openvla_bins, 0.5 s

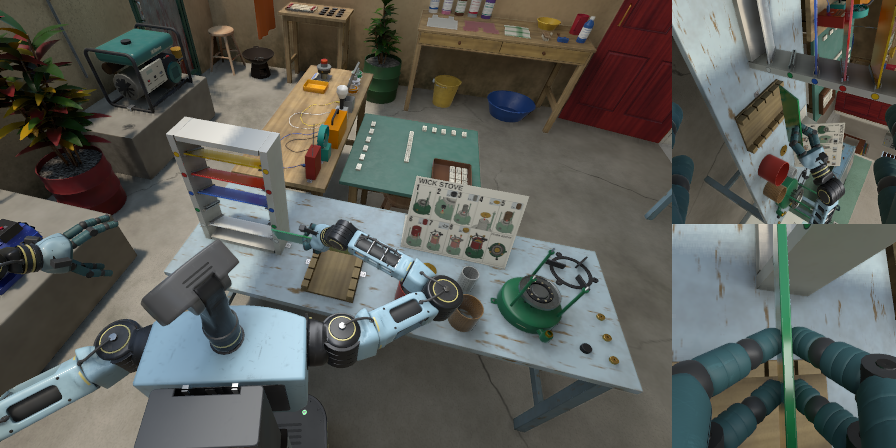R -86 53 1139, -47 10 88, 27 -93 25, 0, tips 18 -7 130, 19 9 130, -19 8 131, -19 -7 131. L -563 54 823, 48 -11 87, 28 -92 -28, 112, tips 19 66 131, 19 -66 131, -19 -66 131, -19 66 131. Base. Camera 1098, 3 -68 -73

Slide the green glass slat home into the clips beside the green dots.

32 121 130 182 138 121 0 128 128 128 128 128 128 128 128 128 128 128 128 127 128 129 128 128 128 255 128 128 128 128 128 128 128 128 128 128 128 128 128 128 128
